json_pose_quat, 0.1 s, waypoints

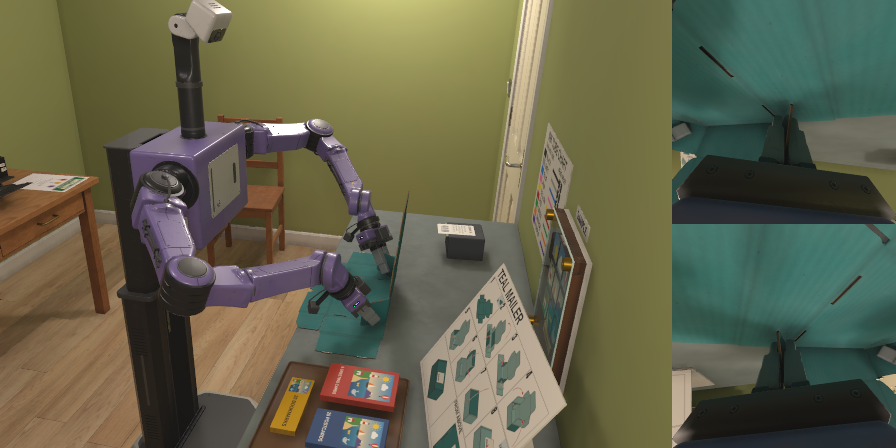R 552 -137 30, 50 38 -78, -54 84 6, 9. L 556 129 28, 47 -40 -78, 58 81 -7, 8. Base. Camera 694 -1317 795, -18 90 -40, 98 21 2
{"right": {"position": [0.552, -0.137, 0.030], "rotation": [0.307, -0.259, 0.908, 0.119], "gripper": 0.009}, "left": {"position": [0.556, 0.129, 0.028], "rotation": [0.302, 0.277, 0.903, -0.129], "gripper": 0.008}, "base": [0.000, 0.000, 0.000]}

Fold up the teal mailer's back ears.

{"right": {"position": [0.549, -0.122, 0.031], "rotation": [0.325, -0.083, 0.941, 0.037]}, "left": {"position": [0.553, 0.114, 0.030], "rotation": [0.323, 0.101, 0.940, -0.047], "gripper": 0.009}}
